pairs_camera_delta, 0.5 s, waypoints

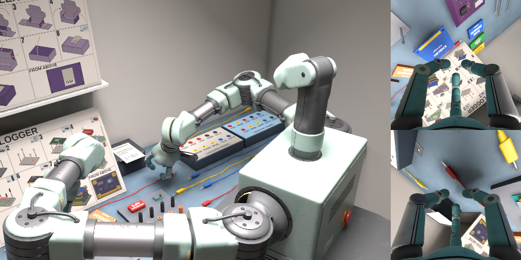R -120 131 1510, -26 54 80, -58 57 -58, 31, tips 0 -23 146, 20 12 146, -20 12 146. L -386 199 1137, -56 62 55, -68 3 -73, 26, tips 0 21 147, 18 -10 147, -18 -10 147. Base. Camera 910, 0 -87 -49

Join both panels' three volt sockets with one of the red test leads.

R: position x=+15 y=+3 z=+0 rotation rx=+15.2 ry=+9.4 rz=-34.5 grip=+1 index index_x=+0 index_y=+0 index_z=+0 middle middle_x=+0 middle_y=+0 middle_z=+0 | L: position x=-3 y=+28 z=-35 rotation rx=-34.3 ry=-10.1 rz=-7.4 grip=+1 thumb thumb_x=+0 thumb_y=+0 thumb_z=+0 index index_x=+0 index_y=+0 index_z=+0 middle middle_x=+0 middle_y=+0 middle_z=+0 | base forward=+0 left=+0 turn_left=+0.0
